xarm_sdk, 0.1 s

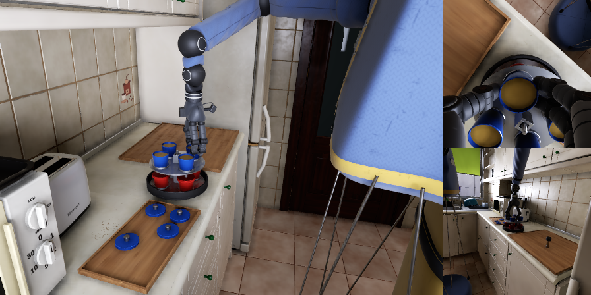R 643 -169 1030, 0 0 -100, -72 69 0, 43, tips 0 -33 176, 15 32 178, -15 32 178. Base. Camera 156 759 1462, 35 -86 -38, -92 -39 4
arm.set_servo_cartesian([642.8, -169.5, 1030.0, -179.9, 0.0, -133.8])
arm.set_gripper_position(240)
arm.move_thumb(0.0, -33.4, 176.2)
arm.move_index(15.2, 31.7, 177.8)
arm.move_middle(-15.2, 32.5, 177.9)
base.move(0.0, 0.0, 0.0)

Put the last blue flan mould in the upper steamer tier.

arm.set_servo_cartesian([642.7, -169.6, 1029.8, -179.8, 0.0, -133.7])
arm.set_gripper_position(262)
arm.move_thumb(0.0, -35.9, 176.4)
arm.move_index(15.2, 34.4, 177.8)
arm.move_middle(-15.2, 35.1, 177.9)
